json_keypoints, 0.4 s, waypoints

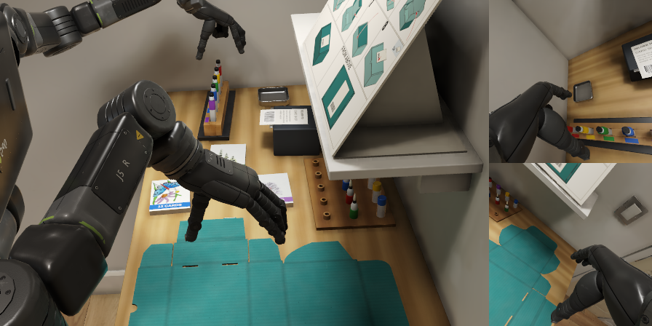R 407 -199 262, 0 0 -100, 100 0 0, 96, tips 15 -12 123, 21 106 124, 4 106 125, -13 107 122, -28 104 102. L 435 648 173, -2 0 -100, -95 -31 2, 96, tips 15 12 123, 24 -101 126, 7 -106 125, -10 -40 66, -21 -39 60. Base. Camera 384 -882 807, 5 84 -54, 99 -9 -5
{"right": {"points": [406.1, -199.0, 381.9, 348.7, -198.8, 261.7, 464.7, -198.9, 262.2], "thumb": [14.9, -12.1, 123.1], "index": [21.1, 105.7, 124.2], "middle": [4.0, 106.3, 125.3], "ring": [-12.5, 106.7, 121.6], "little": [-28.1, 104.4, 102.2]}, "left": {"points": [437.4, 648.6, 293.0, 379.5, 629.9, 174.4, 489.7, 666.2, 171.7], "thumb": [14.7, 12.0, 123.0], "index": [23.6, -101.3, 125.7], "middle": [6.6, -106.2, 125.4], "ring": [-10.2, -40.0, 66.2], "little": [-21.5, -39.2, 59.7]}, "base": [0.0, 0.0, 0.000]}

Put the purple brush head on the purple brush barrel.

{"right": {"points": [406.9, -199.4, 381.6, 349.3, -199.2, 261.3, 465.3, -199.3, 261.8]}, "left": {"points": [472.8, 592.9, 287.5, 410.2, 570.0, 172.7, 512.2, 618.3, 163.3], "thumb": [14.7, 4.9, 124.9], "index": [23.7, -99.8, 125.9], "middle": [6.5, -101.0, 125.3], "ring": [-10.2, -40.0, 65.2], "little": [-20.8, -39.3, 59.1]}, "base": [-0.1, -0.1, 0.000]}
